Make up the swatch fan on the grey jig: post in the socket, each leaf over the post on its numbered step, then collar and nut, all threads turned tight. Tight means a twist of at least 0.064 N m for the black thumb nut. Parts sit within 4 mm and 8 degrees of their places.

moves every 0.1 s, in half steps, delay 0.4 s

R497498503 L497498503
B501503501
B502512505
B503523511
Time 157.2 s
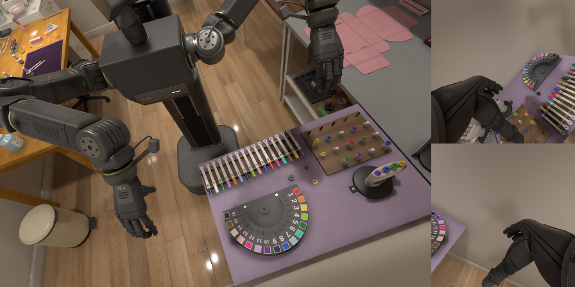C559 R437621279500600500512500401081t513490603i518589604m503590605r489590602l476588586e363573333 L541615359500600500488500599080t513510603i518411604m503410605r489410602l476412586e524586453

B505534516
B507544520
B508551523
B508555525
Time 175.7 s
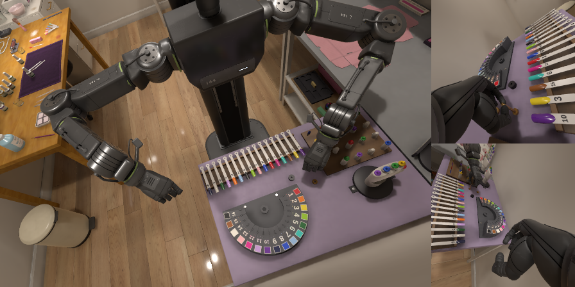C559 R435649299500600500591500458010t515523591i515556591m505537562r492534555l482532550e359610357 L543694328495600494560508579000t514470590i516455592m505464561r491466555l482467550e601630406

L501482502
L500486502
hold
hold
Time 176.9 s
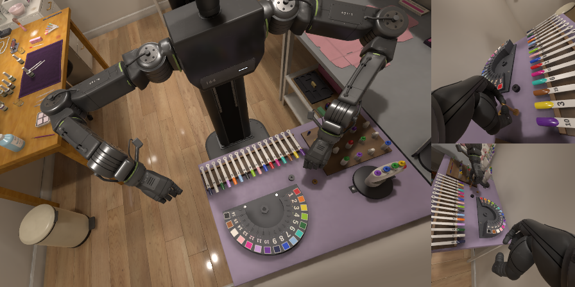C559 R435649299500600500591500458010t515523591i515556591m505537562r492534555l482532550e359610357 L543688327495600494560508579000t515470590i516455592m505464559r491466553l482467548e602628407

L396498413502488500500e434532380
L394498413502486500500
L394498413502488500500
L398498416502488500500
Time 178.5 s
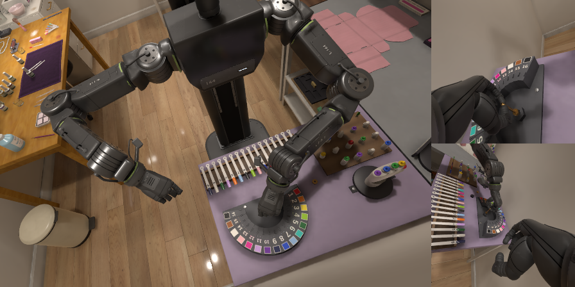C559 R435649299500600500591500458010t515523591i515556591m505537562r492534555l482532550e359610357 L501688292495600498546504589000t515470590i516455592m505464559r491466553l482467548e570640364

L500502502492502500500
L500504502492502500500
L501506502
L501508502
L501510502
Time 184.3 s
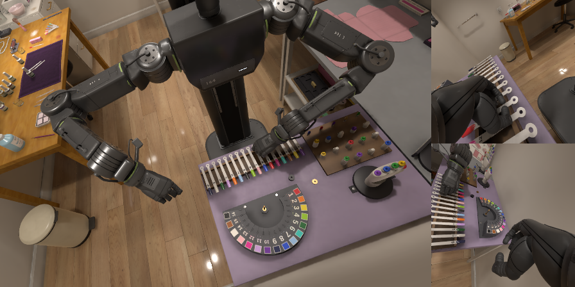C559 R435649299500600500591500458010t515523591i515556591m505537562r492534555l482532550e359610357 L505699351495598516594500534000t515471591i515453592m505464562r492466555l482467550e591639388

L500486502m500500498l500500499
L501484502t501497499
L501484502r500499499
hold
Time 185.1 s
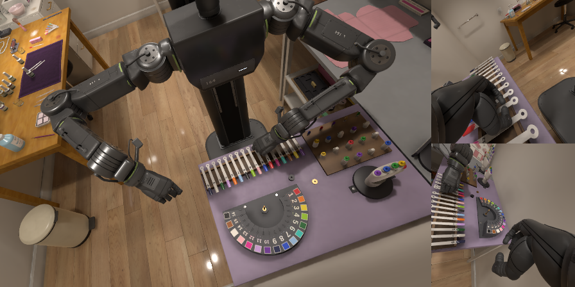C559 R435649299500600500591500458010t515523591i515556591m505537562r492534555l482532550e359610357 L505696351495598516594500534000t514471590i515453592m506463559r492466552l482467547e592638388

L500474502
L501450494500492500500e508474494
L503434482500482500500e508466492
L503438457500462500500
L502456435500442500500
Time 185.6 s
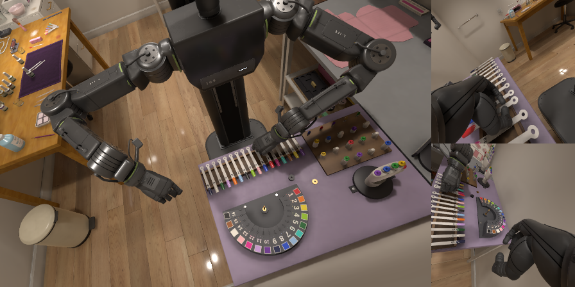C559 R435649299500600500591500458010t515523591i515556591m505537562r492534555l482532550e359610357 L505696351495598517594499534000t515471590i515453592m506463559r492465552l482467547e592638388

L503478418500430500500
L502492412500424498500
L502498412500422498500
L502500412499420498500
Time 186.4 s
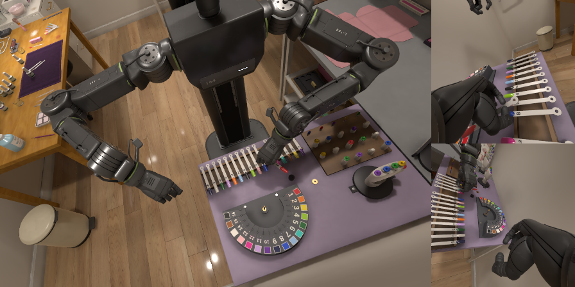C559 R435649299500600500591500458010t515523591i515556591m505537562r492534555l482532550e359610357 L505684331487598512559497581000t515471590i515453592m506463559r492465552l482467547e589637382

L502500414499420498500e438496435
L502500414499422498500e438470426
L502500420499428498500e438456426
L501504430499436498500e439454433
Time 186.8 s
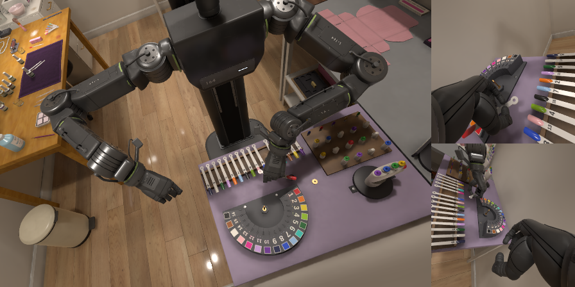C559 R435649299500600500591500458010t515523591i515556591m505537562r492534555l482532550e359610357 L506683315485599505515497599000t515471590i515454592m506463559r492465552l482467547e580642374

L502512453499456498500e452468453
L503518474499474498500e470482474
L502514490e485494488
hold
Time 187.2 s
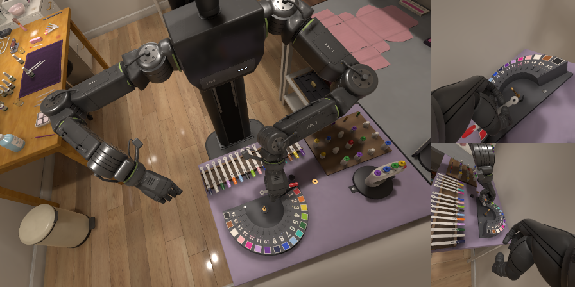C559 R435649299500600500591500458010t515523591i515556591m505537562r492534555l482532550e359610357 L506684301484599499475497597000t515471590i515454592m506463559r492465552l482467547e572638365

hold
hold
hold
L500500502498502500500e499488496
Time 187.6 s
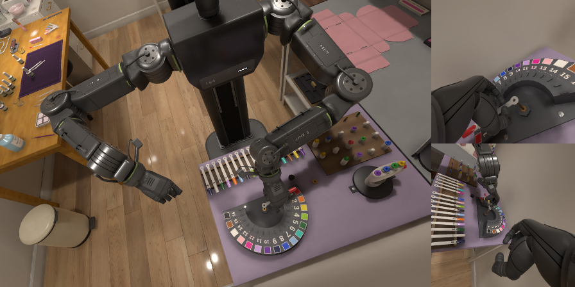C559 R435649299500600500591500458010t515523591i515556591m505537562r492534555l482532550e359610357 L506686294486599496455497589000t515471590i515454592m506463559r492465552l482467547e566634359

L500502502e501482494
Le501480494
L501504504500502500500
L501504502e501484496
L501506502e500482494
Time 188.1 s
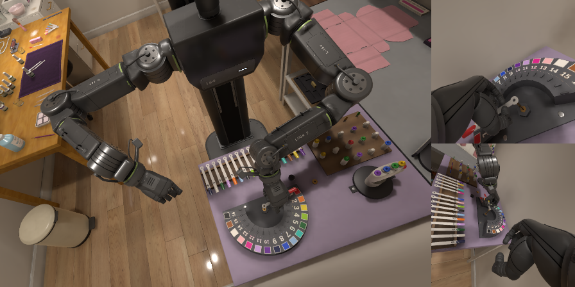C559 R435649299500600500591500458010t515523591i515556591m505537562r492534555l482532550e359610357 L506687294486599495455498590000t515471590i515454592m506463559r492465552l482467547e566633358

L501506502e498482493
hold
hold
hold
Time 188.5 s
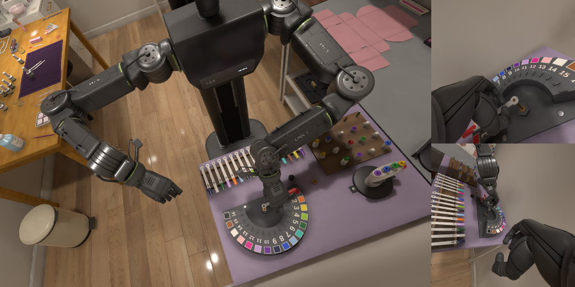C559 R435649299500600500591500458010t515523591i515556591m505537562r492534555l482532550e359610357 L506688294486599495456498590000t515471590i515454592m506463559r492465552l482467547e566630357

hold
L501508502e497498497
L501518502e491496494
L501528502e491494494
L501534502e489502495
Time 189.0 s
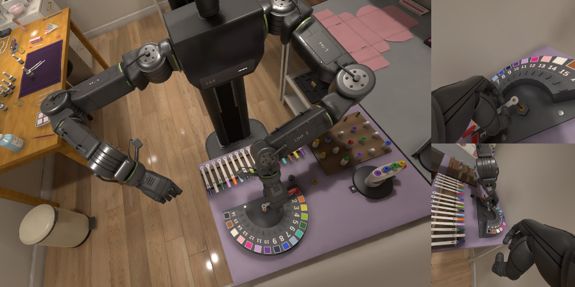C559 R435649299500600500591500458010t515523591i515556591m505537562r492534555l482532550e359610357 L506688294486599495456498590000t515471590i515454592m506463559r492465552l482467547e566628357

L501534502
L501530502500498500500
L501520502
L501512502
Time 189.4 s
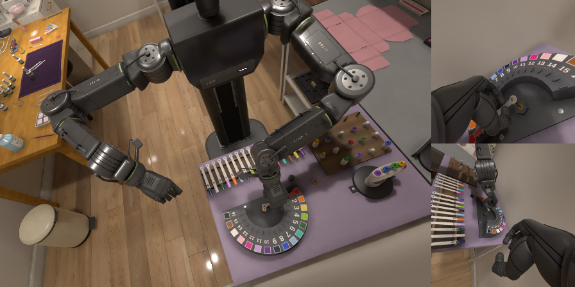C559 R435649299500600500591500458010t515523591i515556591m505537562r492534555l482532550e359610357 L506691294486599495456498590000t515471590i515454592m506463559r492465552l482467547e565628356

L501508502
L501506502500500502500
hold
hold
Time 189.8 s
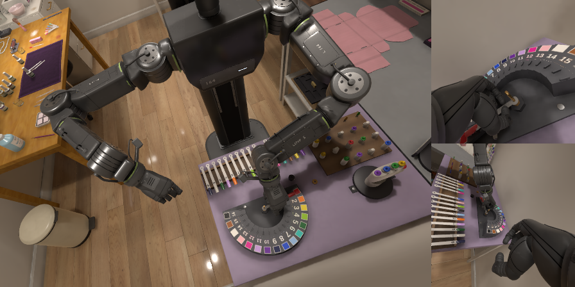C559 R435649299500600500591500458010t515523591i515556591m505537562r492534555l482532550e359610357 L506697294486599495456498590000t515471590i515453592m506463559r492465552l482467547e563630356

hold
Lt500498499i501502499
Lt500499500i500501500
Lt500501500i500499500
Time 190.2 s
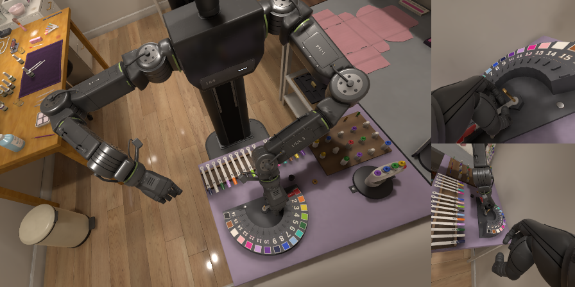C559 R435649299500600500591500458010t515523591i515556591m505537562r492534555l482532550e359610357 L506698294486599495456498590000t515471590i515453592m506463559r492465552l482467547e563631356

Lt500502500
Lt500503500i500497500
Lt500503500i499494500m500500502r500500501l500500501
Lt500501500m500500503r500500502
Ll500500501
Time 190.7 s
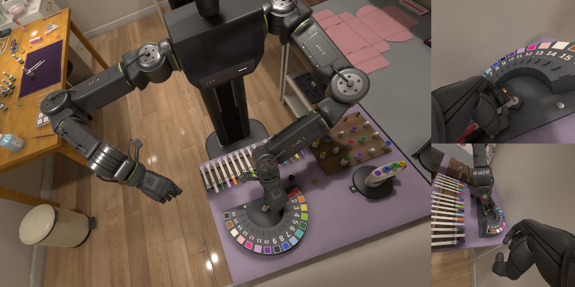C559 R435649299500600500591500458010t515523591i515556591m505537562r492534555l482532550e359610357 L506698294486599495456498590000t515471591i516453592m506463559r492465552l482467547e564631356

L501496502r500500502l500500501
L501488502m500500501l500500501
L501474502
L500448502r500501501l501500501
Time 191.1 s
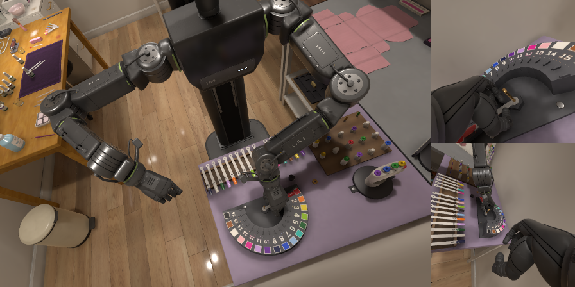C559 R435649299500600500591500458010t515523591i515556591m505537562r492534555l482532550e359610357 L506698294486599495456498590006t515474590i515448592m506464561r492465553l482467548e564631356

L497428505498504500500e509444490
L484430521500522500500e515430491
L469446541500544500500e521438499
L456472559500560502500e526474511
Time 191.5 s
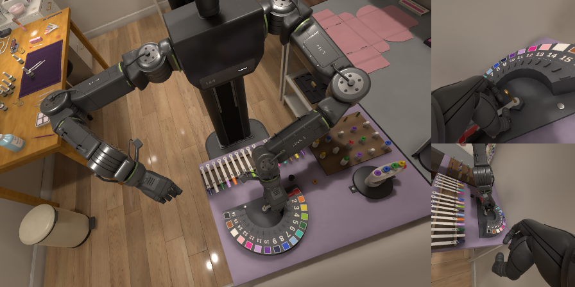C559 R435649299500600500591500458010t515523591i515556591m505537562r492534555l482532550e359610357 L506696294486599495455498590006t515474590i515447592m506464562r492466555l482467549e564629356

L450490568500570502500e530496518
L447502569501574502500e523500514
L445504570501576502500e513492507
L443506570501576502500
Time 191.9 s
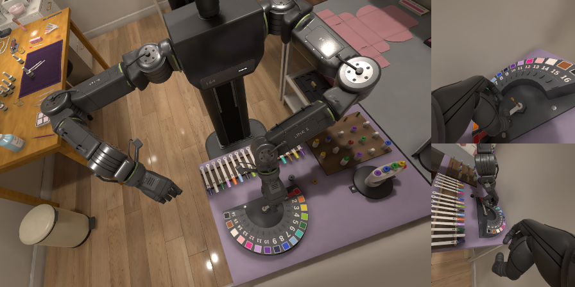C559 R435649299500600500591500458010t515523591i515556591m505537562r492534555l482532550e359610357 L503685297485599496466498594006t515474590i515447592m506464562r492466556l482467550e567620355

L442506572500578502500
L444506572500578502500
L444506572500578502500
L443506570501576502500e474466481
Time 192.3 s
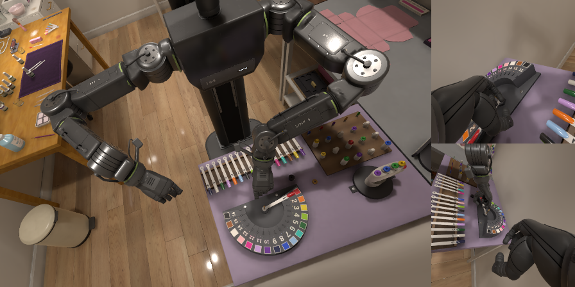C559 R435649299500600500591500458010t515523591i515556591m505537562r492534555l482532550e359610357 L494685309485599503508498600006t515474590i515447592m506464562r492466556l482467550e571619358

Re500502498 L442508572501576502500e458454473
Re502504499 L442508572501576502500e444446467
Re499506498 L445512568501574502500e442466470
L453526556500562502500e452504477
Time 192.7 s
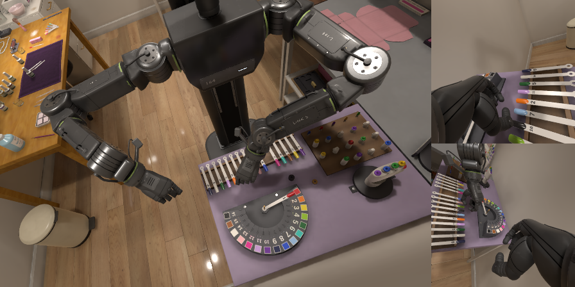C559 R435649299500600500591500458010t515523591i515556591m505537562r492534555l482532550e359610357 L484686321487599509552499585006t515474590i515447592m506464562r492466556l482467550e570616357

L464544542500546502500e472548489
L480548528500526502500e485558496
L492540514501512502500e497554503
L499524506
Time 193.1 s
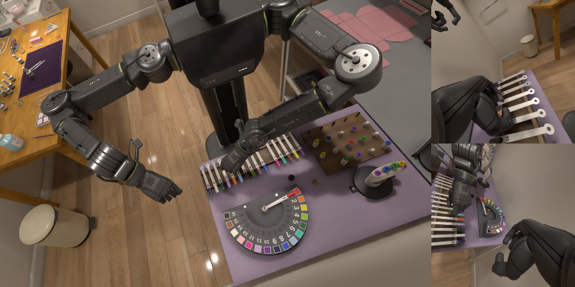C559 R435649299500600500591500458010t515523591i515556591m505537562r492534555l482532550e359610357 L473688334493599515587499549006t515474590i515447592m506464562r492466556l482467550e560609351

hold
hold
hold
L501504502
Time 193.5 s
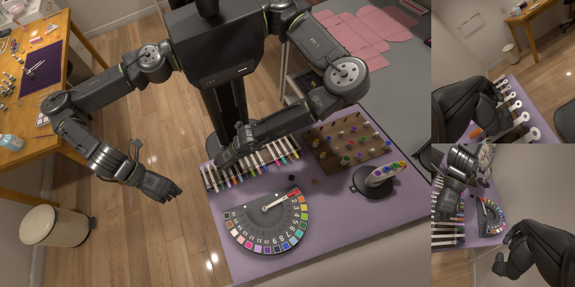C559 R435649299500600500591500458010t515523591i515556591m505537562r492534555l482532550e359610357 L469695339495599516594499534006t515474590i515447592m506464562r492466556l482467550e558616351

L503510503e501516502
L503516503500502500500e503526505
L501514502e506532508
L501510502e503520505
Le500510502
